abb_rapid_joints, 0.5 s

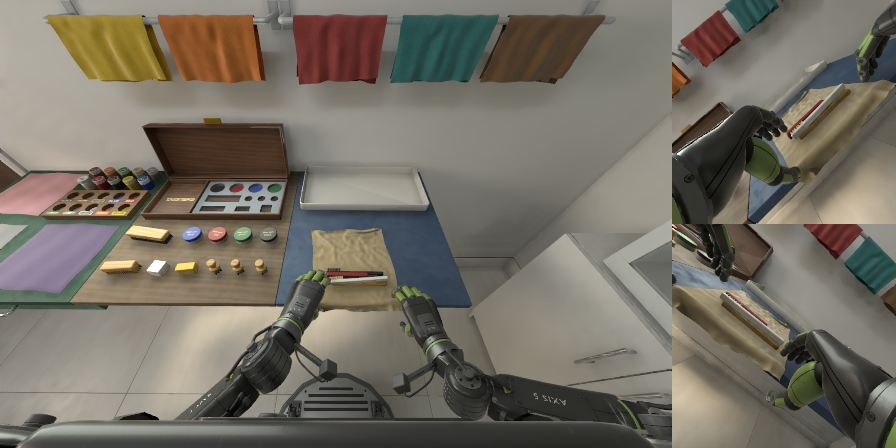R joints 5 61 -72 134 -48 -61 93, 316 -168 816, 47 9 -88, 86 17 48, 60, tips 15 9 125, 21 84 126, 4 84 125, -12 85 122, -28 87 109. L joints -12 26 -45 132 -32 -49 43, 342 39 845, 47 -16 -87, -81 30 -50, 60, tips 15 -9 125, 21 -84 126, 4 -84 125, -13 -84 122, -28 -86 110. Torso joints 438. Base. Head 0 49. Camera 98 -1 1405, 66 0 -75, 0 -100 0
T_ROB_R: MoveAbsJ [5.2,60.8,-72.2,133.9,-48.2,-61.1,92.9], vmax, fine, tool0;
T_ROB_R: g_MoveTo 59.9;
T_ROB_R: Set_thumb [15.0,9.4,124.7];
T_ROB_R: Set_index [21.1,84.2,125.7];
T_ROB_R: Set_middle [4.3,84.3,125.2];
T_ROB_R: Set_ring [-12.5,85.0,122.0];
T_ROB_R: Set_little [-27.8,86.9,109.2];
T_ROB_L: MoveAbsJ [-12.2,25.6,-45.3,131.6,-31.8,-49.3,42.6], vmax, fine, tool0;
T_ROB_L: g_MoveTo 59.8;
T_ROB_L: Set_thumb [14.5,-9.4,124.8];
T_ROB_L: Set_index [21.1,-84.1,125.6];
T_ROB_L: Set_middle [3.8,-84.2,125.4];
T_ROB_L: Set_ring [-12.8,-84.4,121.6];
T_ROB_L: Set_little [-27.8,-86.5,109.5];
Set_torso [438.5];
Set_base [0.0,0.0,0.0];
Set_head [0.1,48.7];

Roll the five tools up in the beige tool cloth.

T_ROB_R: MoveAbsJ [5.2,60.8,-72.2,133.9,-48.1,-61.2,92.9], vmax, fine, tool0;
T_ROB_R: g_MoveTo 60.0;
T_ROB_R: Set_thumb [15.0,9.2,124.7];
T_ROB_R: Set_index [21.1,84.4,125.7];
T_ROB_R: Set_ring [-12.4,85.2,122.0];
T_ROB_R: Set_little [-27.8,86.5,109.0];
T_ROB_L: MoveAbsJ [-20.9,26.5,-43.6,131.1,-41.5,-46.6,49.5], vmax, fine, tool0;
T_ROB_L: g_MoveTo 59.7;
T_ROB_L: Set_thumb [14.6,-9.4,124.8];
T_ROB_L: Set_index [21.1,-84.3,125.6];
T_ROB_L: Set_middle [3.8,-84.3,125.4];
T_ROB_L: Set_ring [-12.8,-84.6,121.6];
